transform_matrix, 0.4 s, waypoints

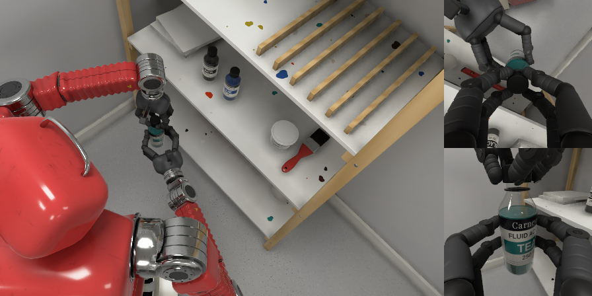R 515 -132 41, 91 42 -2, 42 -91 0, 43, tips 18 -29 146, 18 30 146, -18 30 146, -18 -29 146. L 519 -132 122, -1 1 -100, 24 97 0, 13, tips 18 14 147, 18 -15 147, -18 -14 147, -18 14 147. Camera -58 -247 1145, 44 -8 -90, 3 -99 11
right matrix: 0.020 0.421 0.907 0.515 0.005 -0.907 0.421 -0.132 1.000 -0.004 -0.020 0.041; gripper: 0.043; thumb: 0.018 -0.029 0.146; index: 0.018 0.030 0.146; middle: -0.018 0.030 0.146; ring: -0.018 -0.029 0.146
left matrix: -0.971 0.239 -0.007 0.519 0.239 0.971 0.005 -0.132 0.008 0.003 -1.000 0.122; gripper: 0.013; thumb: 0.018 0.014 0.147; index: 0.018 -0.015 0.147; middle: -0.018 -0.014 0.147; ring: -0.018 0.014 0.147

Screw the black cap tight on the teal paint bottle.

right matrix: 0.019 0.421 0.907 0.515 0.005 -0.907 0.421 -0.132 1.000 -0.003 -0.019 0.041; gripper: 0.028; thumb: 0.018 -0.003 0.136; index: 0.018 -0.008 0.130; middle: -0.018 -0.008 0.130; ring: -0.018 0.008 0.130
left matrix: -0.971 0.239 -0.006 0.519 0.239 0.971 0.005 -0.132 0.007 0.003 -1.000 0.122; gripper: 0.000; thumb: 0.019 -0.001 0.140; index: 0.018 0.008 0.136; middle: -0.018 0.006 0.137; ring: -0.018 -0.007 0.136
